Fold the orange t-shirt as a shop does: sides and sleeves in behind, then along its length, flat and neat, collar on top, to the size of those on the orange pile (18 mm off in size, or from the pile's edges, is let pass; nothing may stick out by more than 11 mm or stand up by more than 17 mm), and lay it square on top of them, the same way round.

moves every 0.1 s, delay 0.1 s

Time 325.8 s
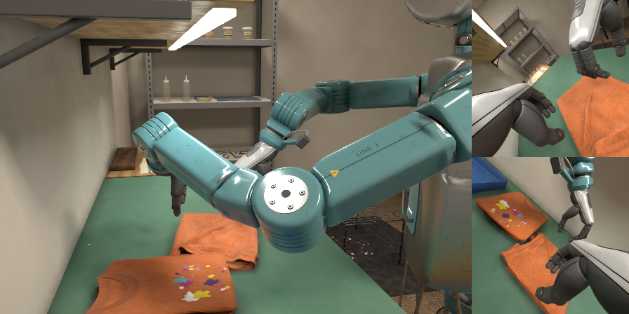C514 R513580452510599500401510494040t515519624i521575625m504574625e573526516 L472579447500599516501516401035t515478625i521429626m504428625e521552370

R499502517501516500500 L499502517497503500500
R498503516501516500500e501498502 L499502517498503500500
R497503516500515500500e501498502 L499502517497503500500
R497503516500514500500 L500502517497503500500
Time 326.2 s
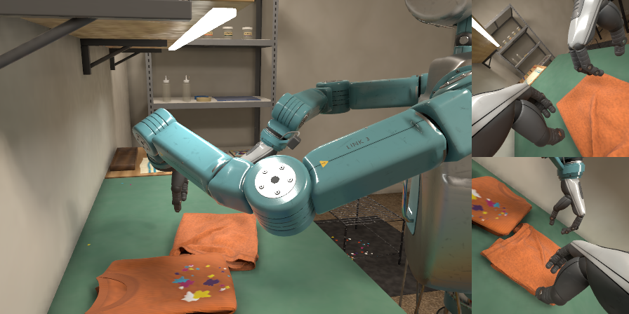C514 R513581459510599498402510517040t515519624i521575625m504574625e573526518 L472580454501599512497512401035t515478625i521429626m504428625e519549378

R498504515500514500500 L501503518496503501500
R498505514500514500500 L501504517496502501500
R497505514500513499500 L502505517496502501500
R496505514500513499500 L502506517496503500500
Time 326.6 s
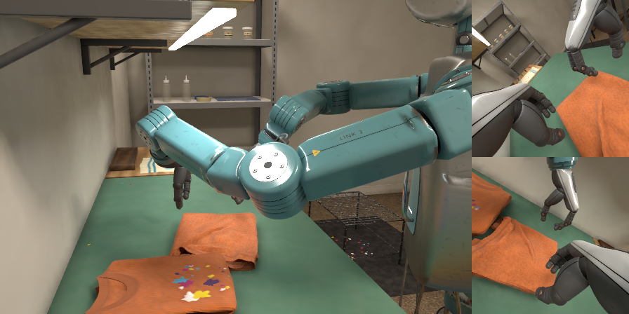C514 R512583466509599496408510538040t515519624i521575625m504574625e574527518 L472581461500600506493506400035t515478625i521429626m504428625e518547387

R497506513500513500500 L502507516496503500500
R497506512500513500500 L503507516496502501500
R497506512500513500500 L504507516496502501500
R497506511500512500500 L504507516496502501500
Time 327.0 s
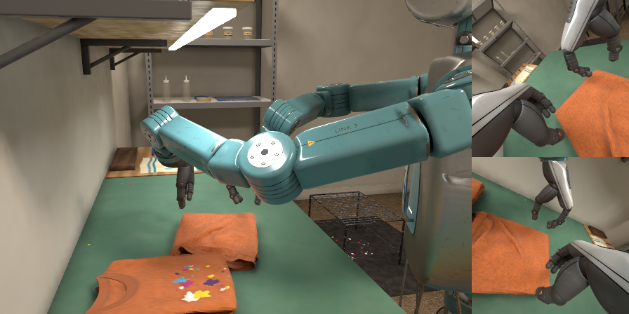C514 R511585472509599494417511555040t515519624i521575625m504574625e574529518 L473584468500600500489500401035t515478625i521429626m504428625e518544396

R497507511501512500500 L504508515497502500500
R496506510501511500500 L504507514497502500500
R496506509500510500500e498500496 L504507513497502501500
R497506508500510500500 L504507513497502501500
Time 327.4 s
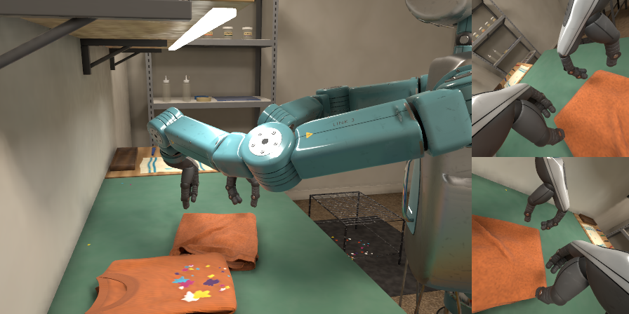C514 R510588476508599493428511569040t515519624i521575625m504574625e574531517 L475587474500600495486495401035t515478625i521429626m504428625e519541404

R497505508500510500500 L503507512497502500500
R497505507500509500500 L503507511497501500500
R497505507500507500500 L504506510498501501500
R497505506500507500500 L503505509498501501500
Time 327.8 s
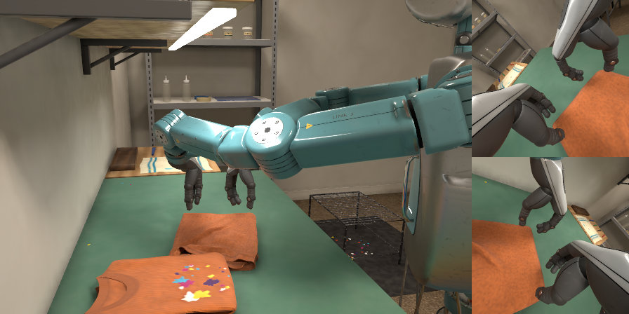C514 R508590480507599491439511578040t515519624i521575625m504574625e573531515 L476590479499600490483490402035t515478625i521429626m504428625e521538413

R498504504500506500500 L503505507498501500500
R499502502 L502503505499501500500
R500500501500501500500
R500500500
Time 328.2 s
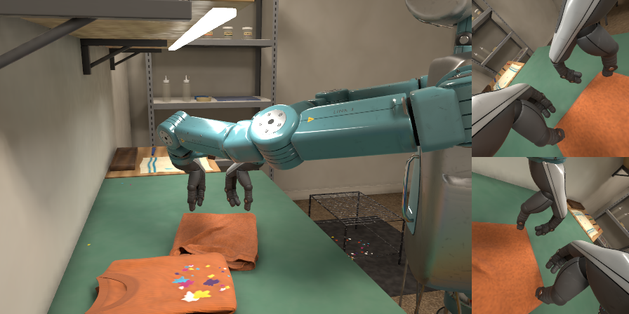C514 R507592482506599491445511583040t515519624i521575625m504574625e573532514 L478592482498599488482488402035t515478625i521429626m504428625e524536418

hold
Rt500497500i500502500m500503500 Lt500502500i500498500m500498500
R499501500t500496500i500504500m500504500 L500501500t500503500i500497500m500497500
R499503499 L500503500
R499504499 L500504500
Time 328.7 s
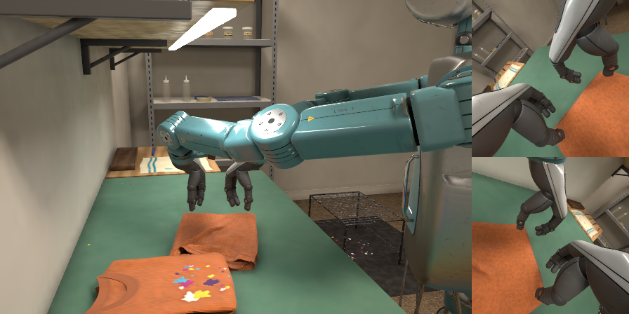C514 R507592482506599491445511583044t515517624i521576625m504577625e573533514 L478592482498599488482488402037t515479625i521427626m504427625e524536418

R500505500m500501500 L500505500
R500505500 L500505500
R499506500 L500506500
R499506500 L500506500501500500500
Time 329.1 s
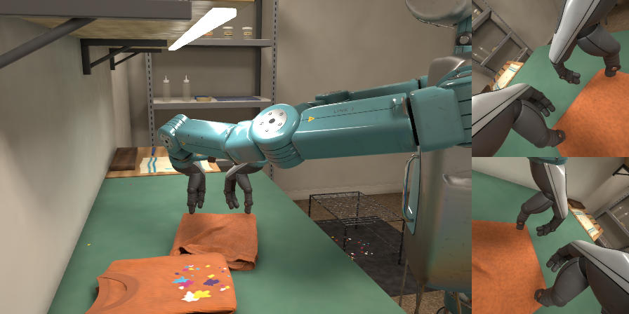C514 R507594481506599491445511583048t515515624i521578625m504579625e573534513 L478594482498599488482488402040t515481625i521426626m504425625e524536419

R500506500 L500506501
R500506500 L500506501
R500507500 L500505501
R500506500e502509499 L501506501
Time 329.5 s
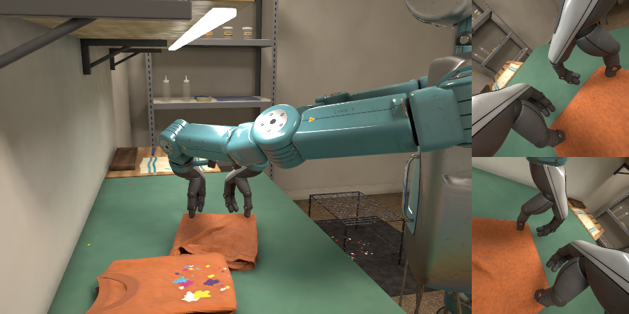C514 R507597481506599491445511583048t515515624i521578625m504579625e573535512 L478597482498599489482489402040t515481625i521426626m504425625e525536421

R500506501e502510499 L501506500
R500506502e502507500 L501506500
R500505502 L501506500
R500505502
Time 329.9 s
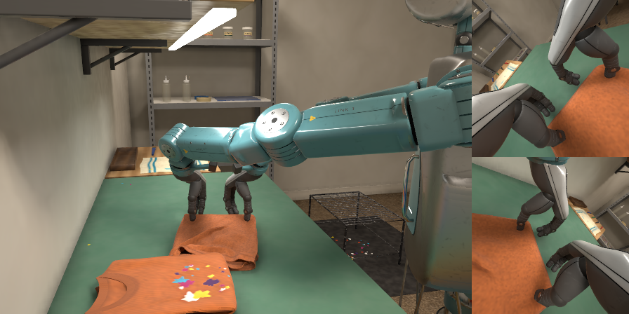C514 R507599482506599491445511583048t515515624i521578625m504579625e574538512 L478599482498599489482489402040t515481625i521426626m504425625e526536422

R500505502
hold
hold
hold
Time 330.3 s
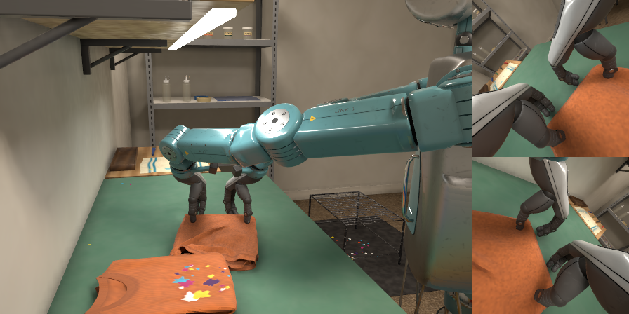C514 R507601482506599491445511583048t515515624i521578625m504579625e574539512 L478600482498599489482489402040t515481625i521426626m504425625e526536422

Rt500499500
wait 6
Rt501501500
hold
hold
hold
hold
hold
Rt499500500
hold
hold
hold
Rt500501500
hold
hold
hold
R500501500 L500501500500499500500
L500502500500498500500
R500502501501499501500 L499503500500497500500
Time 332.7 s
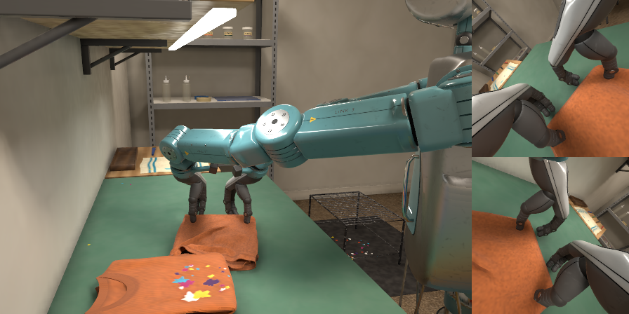C514 R507601482506599491445511583049t515515624i521578625m504579625e574539512 L478600482498599489483489402040t515481625i521426626m504425625e526536422

R499502501 L498503500500496500500
R500502501 L499503501500495500500
R500502501 L499503500500495500500
R500502501500499500500 L498503500500496500500
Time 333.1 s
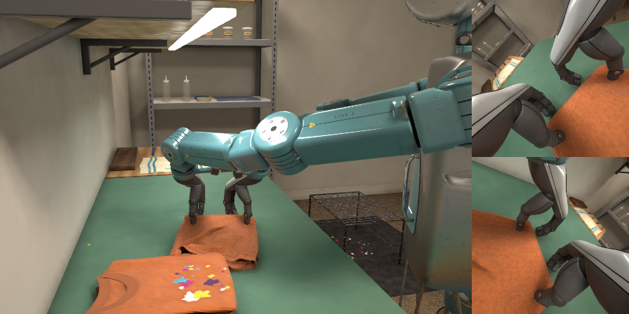C514 R507602483506599491445510583049t515515624i521578625m504579625e574540512 L478601483499599489489489401041t515481625i521426626m504425625e525539420

R500502501 L498503500
L500502501500499500500
hold
Rt499501500
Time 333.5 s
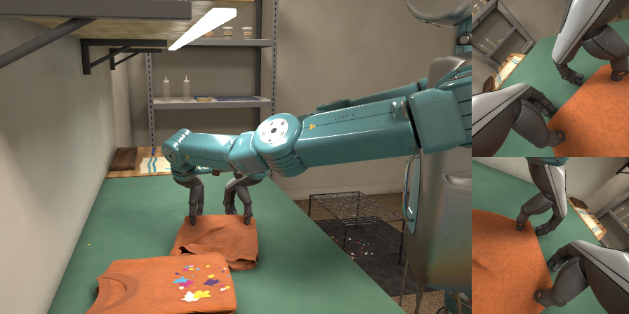C514 R507602483506599491444510582049t516515624i521578625m504579625e574540512 L478602483499599488492488401041t515482625i521426626m504425625e525540419

hold
hold
hold
Rt498501500
hold
Lt501500499
hold
hold
Lt501499500
Rt499502500
hold
hold
Lt501499501
Rt498502500
hold
hold
hold
hold
Rt499502500
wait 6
Lt500499499
hold
hold
hold
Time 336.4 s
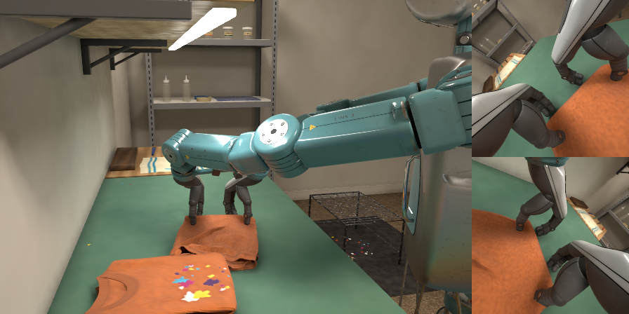C514 R507602483506599491444511582049t515515624i521578625m504579625e574540512 L478602483499599488492488401041t515481624i521426626m504425625e525540419

Lt501499500
hold
hold
Rt499501499
hold
Lt501499501
hold
hold
hold
Rt499502500
Rt500502501
hold
hold
hold
hold
Rt499501500 Lt501499499
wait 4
R500501499t500506499i500495500m500495500 L499501499t500495500i500506500m500505500
R501501498t500511499i500490500m500489500 L499501497t500490501i500511500m500511500
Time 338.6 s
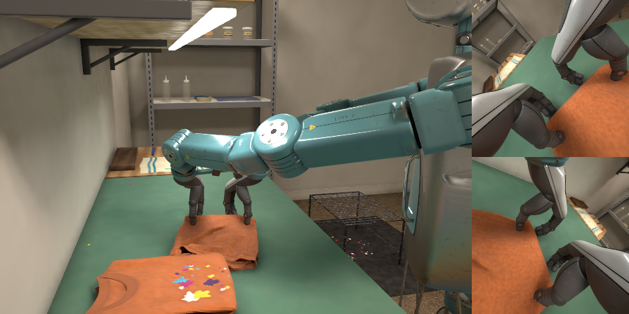C514 R507602483506599491444511582049t515515625i521578625m504579625e574540512 L478602483499599488492488401041t515481624i521426626m504425625e525540419

R502501498t500512500i500489500m500488500 L500501496t500489501i500506500
R502501498t500511500i500490500m500490500 L500501497t500494500i500506500m500505500
R502502498t500509500i500496500 L500501498t500494500m500503500
R501502498t500501499i501500500m500499500 L499502498t501488497i500509498m500504499
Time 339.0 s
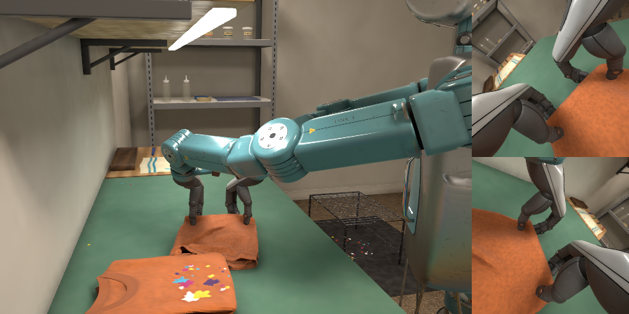C514 R507602482506599491444510582030t515522625i521568625m504567625e574540512 L477602481499599488492488401025t515475625i521434626m504435625e525542416

R501502498t500513497i500493498m500496499 L499502497t502479493i499514495m500507497
R502502498t502524493i499485496m500492497 Lt502478492i499515495m500508497
R502502497t503531489i499480493m500489496 L500502499t501488496i500508498m500504499
R501502498t502525491i499485495 Lt500495499i500504499m500501500
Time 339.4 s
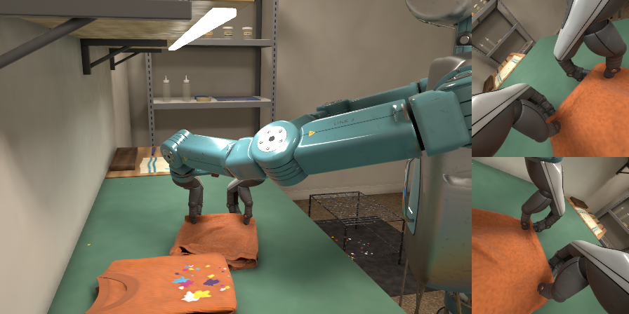C514 R508602481506599491444511582016t516531623i521561624m504562624e574540512 L477602480499599488492488401006t516463622i520443623m504440624e524543415

R501502498t501514495i500491497m500496499 Lt500498500i500502499
Rt500509497i499494498m500498500 Lt500500501i500502500
Rt500504499i500496499 Lt500501501i500501500m500501500
Rt500501500i500497500m500499501 Lt500502501i500501501m500500501
Rt499499501i500498501 Lt500502501i500501500
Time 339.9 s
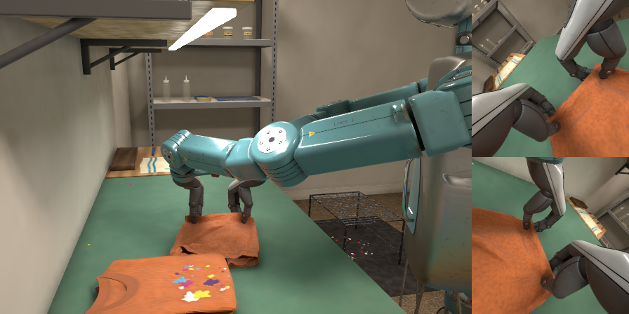C514 R508602480505599491444510582006t516538622i521559624m504558624e574540512 L477602480499599489492489401009t516464623i521441625m504440625e524543414

Rt499498501i500498500 Lt500502501i500501500
Rt499498501i500499500m500499500 Lm500501500
Rt499497501 Lt500502501
hold
Rt499499501i500498500 Lt499500500i500502500m500502500
R501502498t500508498i499492498m500496499 L499502498t501491497i500508497m501505498
R502502497t501518493i499485494m500493497 L499502497t502481493i499515495m501509497
R502502497t502524490i499481492m500490496 L499502496t503474489i499519492m501511496
R502502497t502524489 Lm500509496
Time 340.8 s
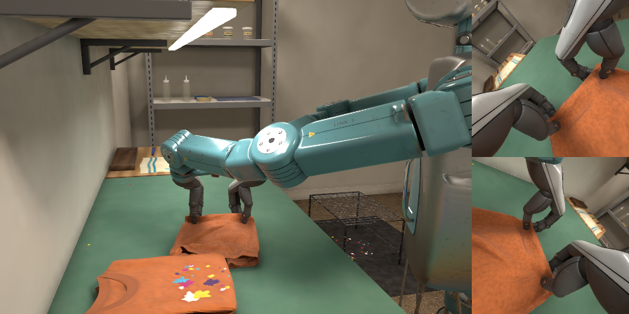C514 R509602480505599491444510582004t516538623i521558625m504557625e574540512 L477602480499599489492489401004t516462623i521444625m504442625e524544414

R502502497m501491496 L499502496m500509496
R502502496i498482492m501490496 L499502496t502475489m500510496
R502502496 L498502496i495517493
R502502496i498481492 L498502496i495518492
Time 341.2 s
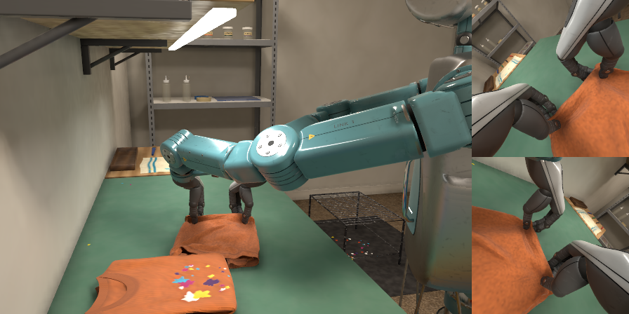C514 R509602479505600492444510582003t516539623i522557625m504557625e574540512 L477602479499599489492489401003t517462623i524445625m504443625e523544412

R502502497t502524489 Lt502474488
Ri497481492m501490495 Li501520491m501510495
Rm501489495
Rt501525489
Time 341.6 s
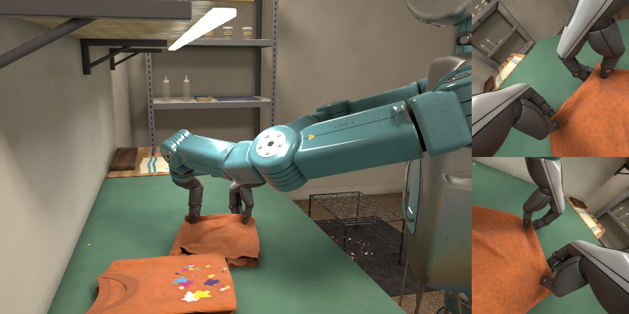C514 R509602479505600492444510582003t518539623i525557625m505556625e574541512 L477602479499599489491489401003t516462623i521444625m504444625e523545412

Ri496481492 Li496519492
Li494518492
hold
Ri498480491 L499503498t502473488
Lm500511495
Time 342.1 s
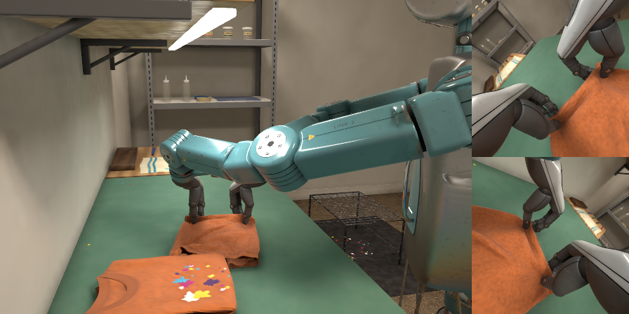C514 R509602479505600492444510582003t517539623i522557625m505556625e574541512 L477602479499599489492489401002t517462623i528447625m504444625e523545412

Li491515493
Rt501526488i491483493m500488495
Li493517492
Ri492482492 Li498520491
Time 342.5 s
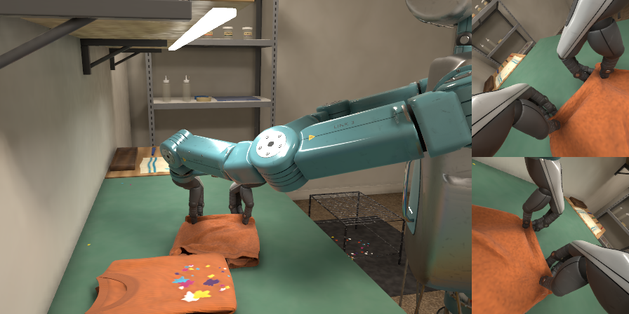C514 R509602479505600492444510582003t518538623i528556625m505556626e574541512 L478602479499599489492489401002t515462623i522445625m503444625e523545411

Ri498479491 Lt504473488
hold
Rt502526488
Ri492481491m499488494
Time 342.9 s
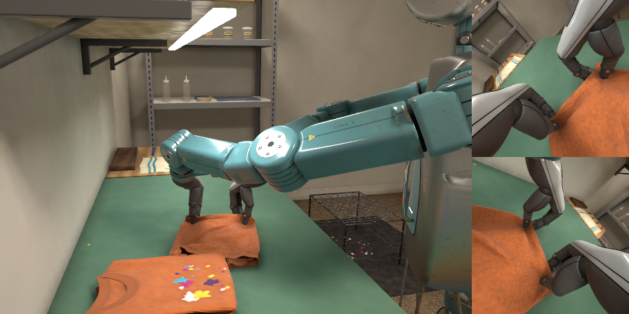C514 R510602479505600492444510582002t519538623i528556626m505556626e574541512 L478602479499599489491489401002t513462623i518445625m503444625e523545411

Ri490483492
R500501498t500527488 L498502498
R501500498i494480491 L498501498
R501498499i500478490 L498499498500500500500
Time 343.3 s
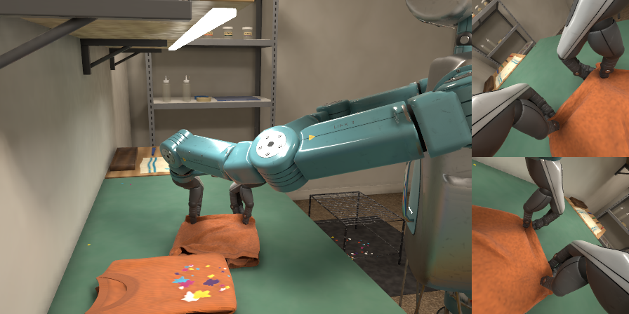C514 R509602479505599491444510582002t516539623i519557626m503554625e574540512 L478601479499599489491489401002t513462623i518445625m503444625e523545411

R501496499 L498497498501500500500
R500494499500500500500t502527488 L498495498502500500500
R500493499501500500500 L499493498502500500500
R501492499501500501500 L499492499502500500500
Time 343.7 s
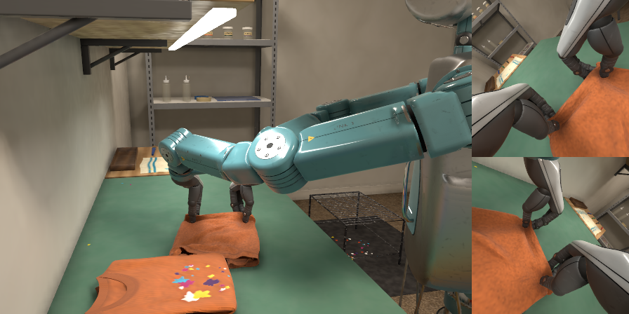C514 R509600478505599491444510582001t518539623i523557626m503554625e574540512 L477600478500600490491490401002t514462623i518445625m503445625e523545410

R501491498501500501500 L499491499503501500500
R501491499501500501500 L498490498503501500500
R500491498501501501500 L498489498504501500500e495498490
R500490499502501501500 L498488498504500500500
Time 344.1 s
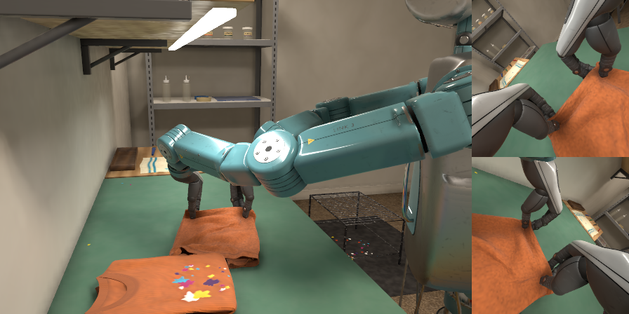C514 R510596478504600493444508582001t518539624i523557626m503554625e574538512 L477597478500600494490494401002t514462623i518445625m503445625e522546407

R501489498502500501500 L499487498504500500500
R501488498502500501500 L499487497505501500500
R501488497502501501500e497490498 L499487497506501500500
R500488497502501501500 L498487497506501499500
